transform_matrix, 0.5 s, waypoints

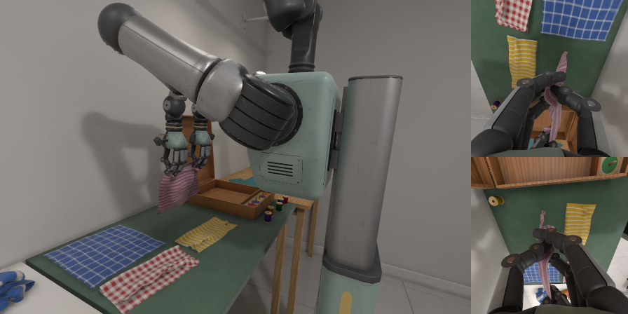R 487 -160 238, 0 0 -100, -100 -3 0, 0, tips 0 -5 139, 23 -16 138, 0 8 149, -23 -11 141. L 480 0 238, 0 0 -100, 100 2 0, 0, tips 0 10 140, 23 15 138, 0 -4 148, -23 12 141. Base. Camera -90 622 437, 45 -88 -16, -88 -47 5
right matrix: 0.025 -1.000 0.003 0.487 -1.000 -0.025 0.004 -0.160 -0.004 -0.003 -1.000 0.238; gripper: 0.000; thumb: 0.000 -0.005 0.139; index: 0.023 -0.016 0.138; middle: 0.000 0.008 0.149; ring: -0.023 -0.011 0.141
left matrix: -0.018 1.000 -0.004 0.480 1.000 0.018 -0.004 0.000 -0.004 -0.004 -1.000 0.238; gripper: 0.000; thumb: 0.000 0.010 0.140; index: 0.023 0.015 0.138; middle: 0.000 -0.004 0.148; ring: -0.023 0.012 0.141
base: 0.000 0.000 0.000

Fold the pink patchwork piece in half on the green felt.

right matrix: 0.020 -1.000 0.002 0.502 -1.000 -0.020 0.004 -0.161 -0.004 -0.002 -1.000 0.235; thumb: 0.000 0.013 0.128; index: 0.023 -0.015 0.138; middle: 0.000 -0.018 0.136; ring: -0.023 -0.016 0.138
left matrix: -0.025 1.000 -0.004 0.496 1.000 0.025 -0.003 0.001 -0.003 -0.004 -1.000 0.235; thumb: 0.000 -0.008 0.130; middle: 0.000 0.018 0.136; ring: -0.023 0.016 0.138
